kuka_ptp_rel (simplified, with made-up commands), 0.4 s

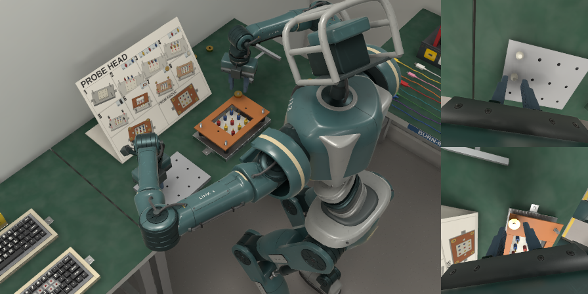R joints 84 31 -83 105 -93 95 -42, 428 -89 102, 0 1 -100, -90 -43 0, 36. L joints 111 80 -122 120 -92 79 -141, 361 360 53, 0 0 -100, 0 -100 0, 28. Torso joints 331. Base. Camera -385 871 1357, 43 -45 -78, -74 -68 -1

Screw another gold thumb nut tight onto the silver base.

R: PTP_REL {A1 1.96, A2 -1.91, A3 -2.20, A4 -8.15, A5 -4.18, A6 0.64, A7 -18.45}
R: GRIP(42.4)
